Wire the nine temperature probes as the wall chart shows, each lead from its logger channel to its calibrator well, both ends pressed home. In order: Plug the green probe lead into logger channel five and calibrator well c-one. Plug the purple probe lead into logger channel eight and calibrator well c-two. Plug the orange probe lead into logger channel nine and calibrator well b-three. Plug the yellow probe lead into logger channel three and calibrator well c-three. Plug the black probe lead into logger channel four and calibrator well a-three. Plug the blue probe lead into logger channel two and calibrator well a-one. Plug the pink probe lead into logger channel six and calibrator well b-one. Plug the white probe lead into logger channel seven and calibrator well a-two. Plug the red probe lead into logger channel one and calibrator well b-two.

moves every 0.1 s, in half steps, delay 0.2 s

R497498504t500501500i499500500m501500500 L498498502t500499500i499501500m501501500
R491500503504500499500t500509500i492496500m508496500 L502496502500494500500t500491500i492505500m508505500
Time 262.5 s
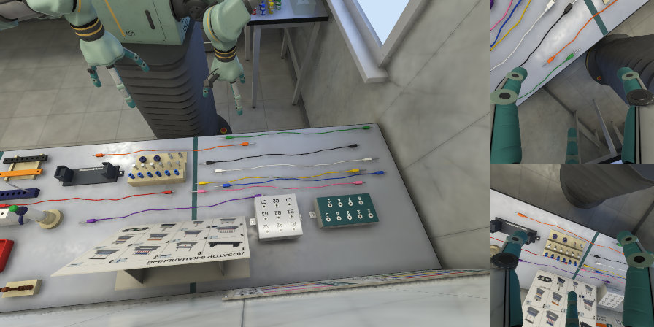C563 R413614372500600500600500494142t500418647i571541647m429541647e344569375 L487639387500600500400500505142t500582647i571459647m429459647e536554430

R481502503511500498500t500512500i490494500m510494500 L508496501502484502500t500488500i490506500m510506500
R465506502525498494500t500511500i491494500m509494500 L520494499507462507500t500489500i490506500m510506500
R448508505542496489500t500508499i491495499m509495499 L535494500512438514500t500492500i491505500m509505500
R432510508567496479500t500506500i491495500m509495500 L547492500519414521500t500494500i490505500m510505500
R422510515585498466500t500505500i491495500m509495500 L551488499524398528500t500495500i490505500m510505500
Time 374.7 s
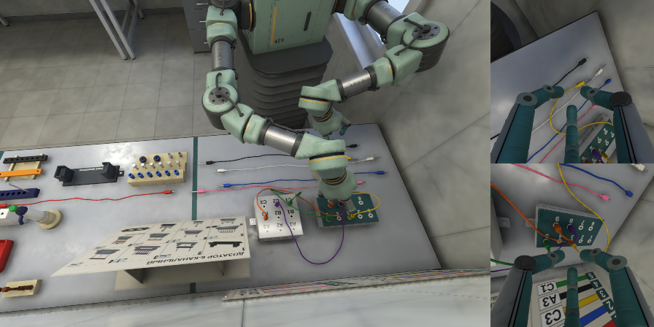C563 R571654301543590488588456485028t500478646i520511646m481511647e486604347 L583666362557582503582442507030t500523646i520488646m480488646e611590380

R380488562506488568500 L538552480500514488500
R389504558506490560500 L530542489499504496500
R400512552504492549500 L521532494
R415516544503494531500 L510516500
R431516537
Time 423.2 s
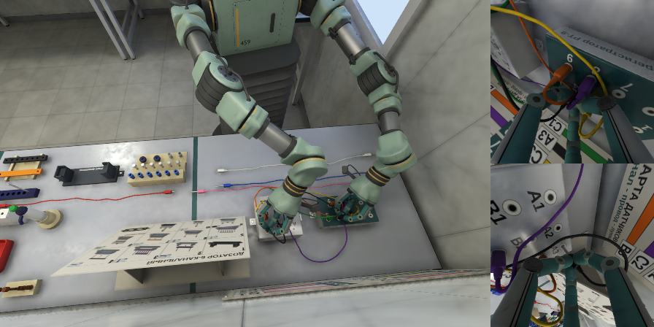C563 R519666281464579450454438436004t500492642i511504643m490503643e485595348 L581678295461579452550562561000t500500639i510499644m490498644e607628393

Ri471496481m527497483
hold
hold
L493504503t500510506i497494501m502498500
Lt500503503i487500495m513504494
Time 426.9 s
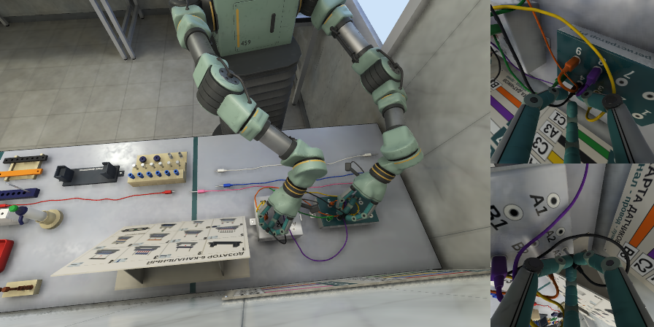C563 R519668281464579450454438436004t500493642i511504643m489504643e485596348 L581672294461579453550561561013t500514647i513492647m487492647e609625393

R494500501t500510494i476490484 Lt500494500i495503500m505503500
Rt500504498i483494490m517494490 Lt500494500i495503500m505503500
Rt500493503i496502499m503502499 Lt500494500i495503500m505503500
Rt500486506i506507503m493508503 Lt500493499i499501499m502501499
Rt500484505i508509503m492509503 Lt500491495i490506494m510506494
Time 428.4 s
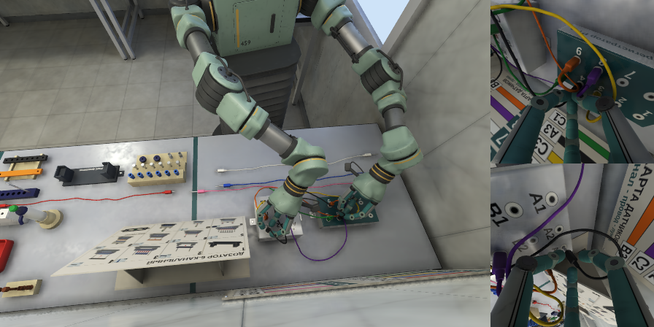C563 R519665282464579450454438436022t500481647i517510647m484509647e485594348 L581672294461579453550561561003t500509647i508495647m491495647e609625393

Rt500503499i497499499m503499499 Li501500500
Rt500509496i490494494m510494494 Lt500496500i497502500m503502500
Rt500505500i496498500m504498500 Lt500495500i496502500m504502500
Rt500503501i498499501m502499501 Li496502500
Rt500500502i505503503m495503503 Lt500495500i496502500m504503500
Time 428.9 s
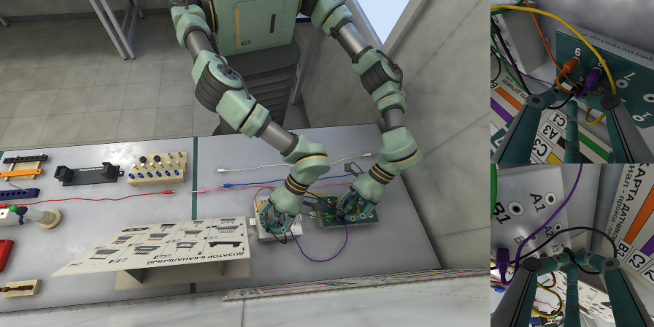C563 R520664282464579450454439436005t500489645i509505644m491505644e485593348 L581672294461579453550561561008t500511647i511494646m489494647e609625393

Rt500503501m495503501 Lt500495500i498501500m501500500
Rt500504500 Lt500495500i500500499
Rt500505500 Lt500494499i500500499m500500499
Rt500501499i498499499m501499499 Lt500498499i497502499m503502499
Rt500505497i492496496m508496497 Lt500494496i491506495m509506495
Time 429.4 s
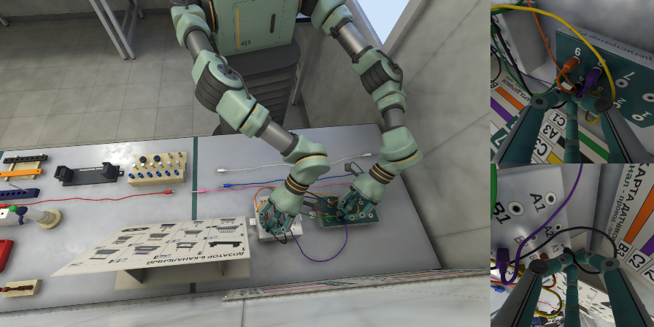C563 R520664282464579450454439436009t500493647i513507647m487508646e485593348 L581672294461579453550561561002t500505647i509494647m491494647e609625393

hold
Rt500505498i493496497m507496497
Rt500503499i496497498m503498498 Li492505496
Rt500500502i503502502m497502502 L497498504
R497506504t500502501 L499506506
R499516506t500503501 L501516506
R499524506t500502499i497498499m502498499 L501524506
R497528504t500508494i485490491m515491491 L499526504t500494497i492505495m508506495e489508494
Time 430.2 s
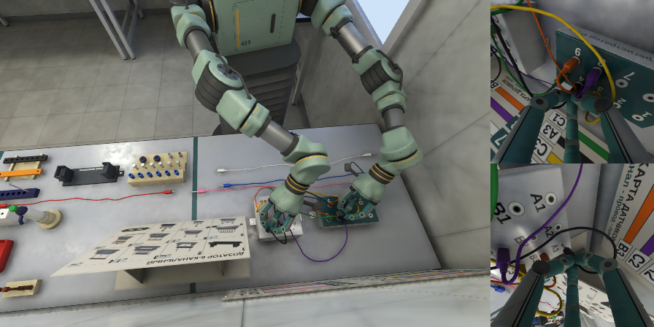C563 R520664282464579450454438436002t500496646i510506646m490506646e485593348 L581672294461579453550561561000t500505646i508495647m492495647e609625393

R498526502t500510493i484489490m516490490 L497532504i492505496m508506496
R498530502 L497538504
R498534502t500508496i483490490m517490490 L497546504
R498536500t500508496i482490489m518489489 L498554502
R498530500t500509494i481489488 L496554501
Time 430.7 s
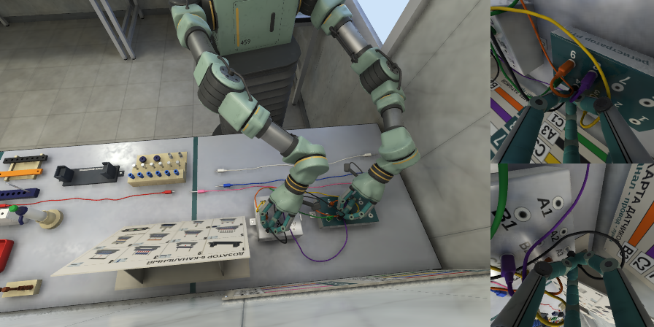C563 R520667283464578449454438437002t500501644i511507646m489507646e486596349 L582674295461578451549563560000t500503646i508493647m493493647e609626394

Rt500510494i480488488m519487488
Rt500510493i479487487m520487487 Li490509494
Rt500510493i478489486m521486486
Rt500510493i479491486m521488486
Rt500511493i478491485m522488485
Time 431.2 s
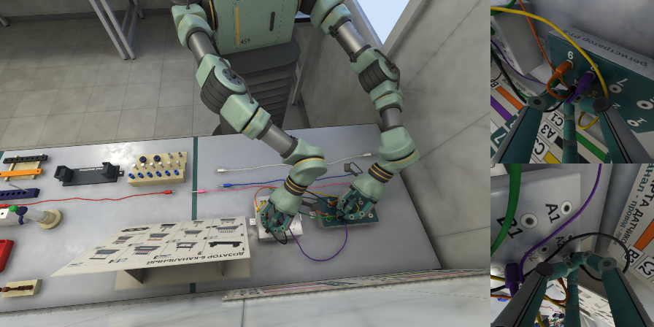C563 R521671284464579449454438436001t500503643i510503645m490506646e487600349 L582675295460577450549564559002t500501645i510491648m494490646e609628394

L491544503t500498499m507508496
R496500497t500502497i484495490m515492490 L495518503505500497500t500503500i493507496m503505498
R498492500t500486502i498503497m502499497 L497490504500500500500t500513502i502502498m494501500
R501482504t500476504i508508501m492505501 L499476506t500520502i508499499m489498501
R504468511t500475505i509509502m490507502 L501464508i509498499m487497501
R506448521500498500500t500477504i507508502 L505446517t500511500i508497500m490498501
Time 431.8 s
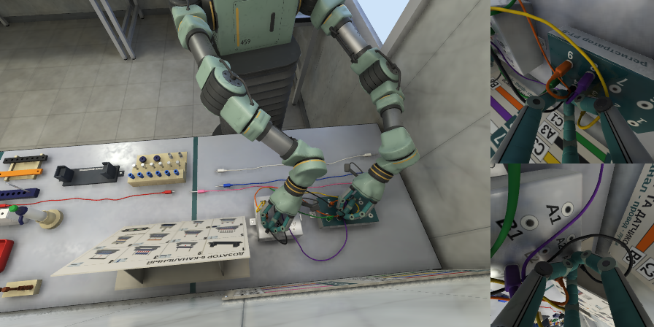C563 R521671283464579450454438436000t500503643i510502645m490505645e487599349 L582675295460577450549564559003t500503645i511490648m494490646e610628395

R509434532502494502500t500486501m495505501 L512436526501502496500i504498500
R506432536513482508500m499501500 L519428532507508485500i501499500m498500500
R500440536526468515500 L526428535515514472500
R490452537539456521500t500499500 L532436540524520457500
R481462537543450524500t500502500 L537450547529524448500t500499500
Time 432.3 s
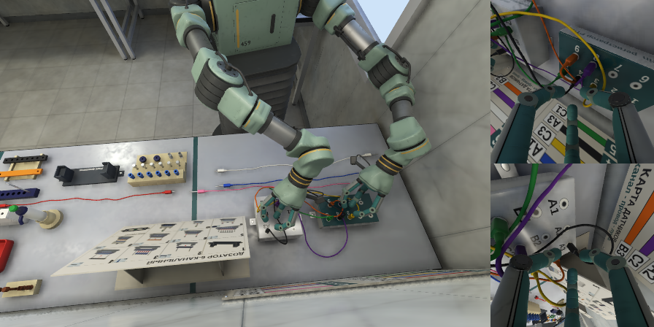C563 R523662287464579450458439433032t500471647i519511646m480511647e485590349 L585665298461578451551563559028t500522646i519489646m481489647e616622398

R476474543544448526500t500505500 L539464554532526443500
R472480544544446526500t500507500 L544478560532526443500
R470490546546446528500 L546494563533526441500e479452478
R468496543546446528500 L548508563533528441500
R466504543546446526500 L547518559533528441500
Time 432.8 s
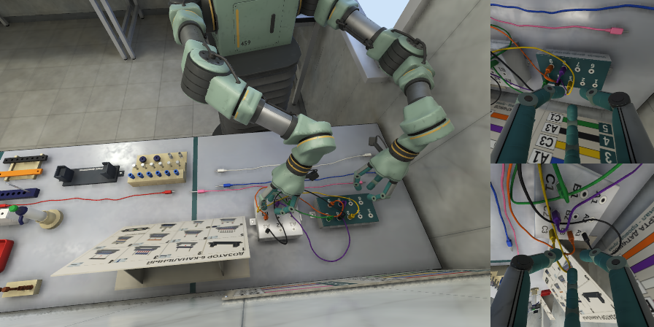C563 R520654296466587464498460408030t500475647i519511647m481511647e478584347 L594655309488596474578525557028t500522646i519489646m481489647e615606394

R465510541546446526500 L547526559532526443500
R467514541546446526500 L541532556532526443500
R467518541546448528500 L541538556532526443500
R467520539544448526500 L540544552532526443500
R469522539544446526500 L540548552532526443500
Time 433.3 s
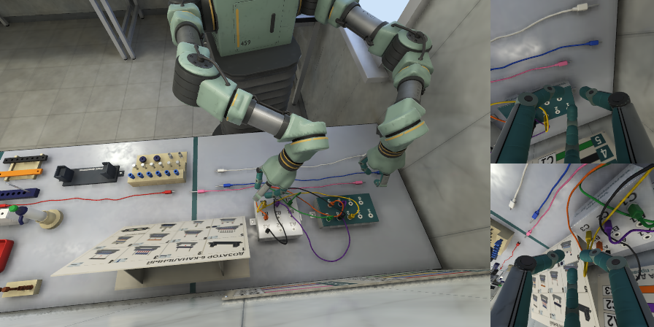C563 R512655305459589479542498409028t500478647i519511647m481511647e473585346 L606660323529596496589474539028t500522646i519489646m481489647e613601392

R469524537544446526500 L539554547529524448500
R471526538546446528500 L537556545524520457500
R472530536546446528500 L536558537515512472500
R472530534544446526500 L533554530
R472534534544446526500 L525544521503502496500
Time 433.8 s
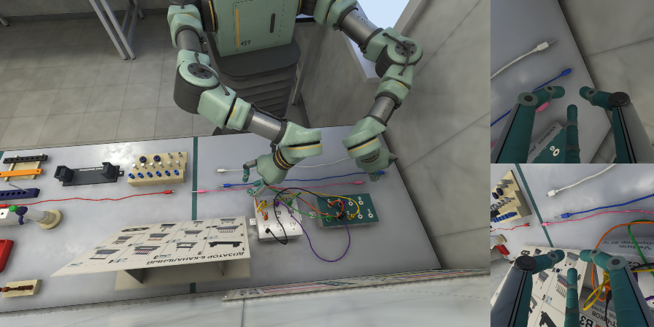C563 R505661314447584490571537440028t500478647i519511647m481511647e473590345 L617671334566575507574434512028t500522646i519489646m481489647e610607390

R470534533544448526500 L516532513
R470538531542450526500 L505516505
R469542529537456523500
R467550529524470514500
R465554526513484508500
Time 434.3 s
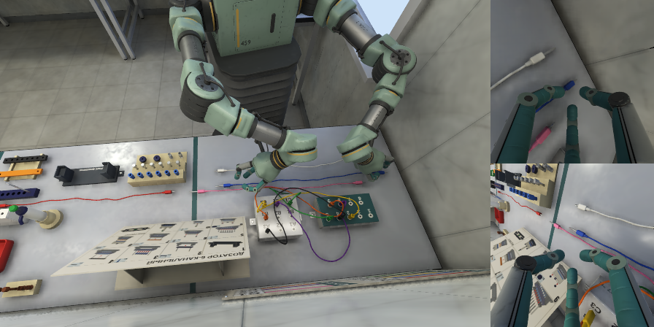C563 R499668321434575493575565490028t500478647i519511647m481511647e475598345 L622681338570571508570429507028t500522646i519489646m481489647e612614392

R471548517
R480536511
R489520504
hold
hold
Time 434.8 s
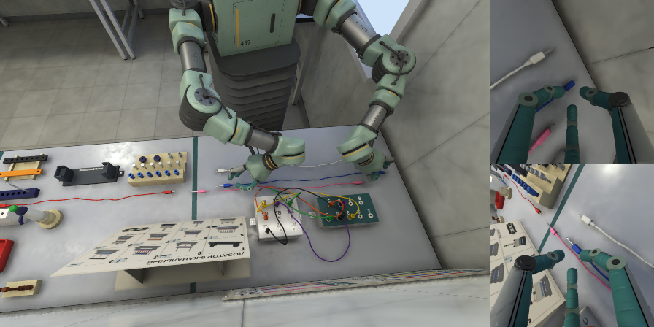C563 R492679326430571492570571509028t500478647i519511647m481511647e472607345 L622681338570571508571429507028t500522646i519489646m481489647e612614392

hold
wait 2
R486504502500496500500
R472512499500492500500
R462522499500490500500
R464528498 L499498504
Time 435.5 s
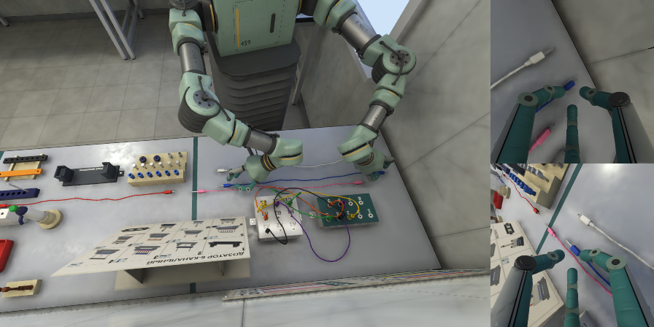C563 R491681326430571491570571509028t500478647i519511647m481511647e471608344 L623681338570571508571430507028t500522646i519489646m481489647e612614392

R472528499498496500500 L505502505500506500500
R482524501 L513510506500512500500
R490512508 L521516508498518500500
R495504515 L525520508498522498500
R496498522 L527524509500520498500
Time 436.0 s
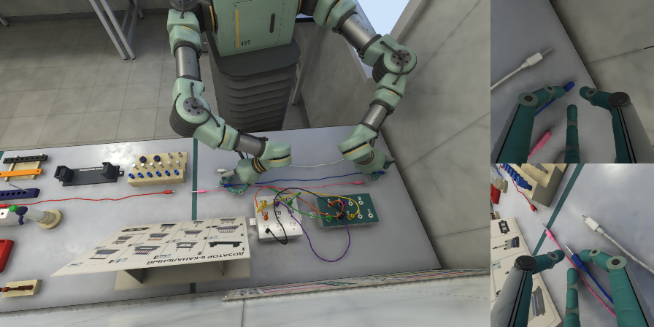C563 R484687325430571488570571512028t500478647i519511647m481511647e464613344 L624682338570571505571429504028t500522646i519489646m481489647e613615394

R496500526 L523526506500516500500
R496502522 L519524505
R498506512 L512520502
R499508504 L508514501
R498510500t500503500i498499500m503498500 L504510503t500497500i497502500m503502500
